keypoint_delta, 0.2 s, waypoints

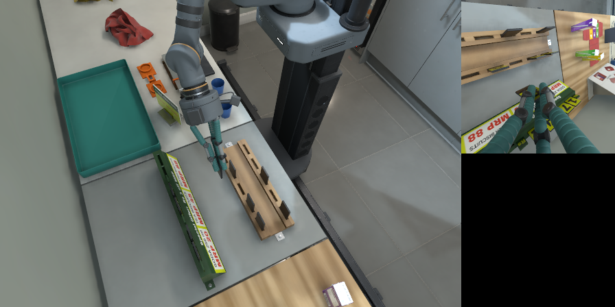R -30 714 404, 27 79 -56, 74 -54 -40, 10. Camera 1722, 0 85 53, 100 0 0

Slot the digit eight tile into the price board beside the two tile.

R450499510507495496493505504
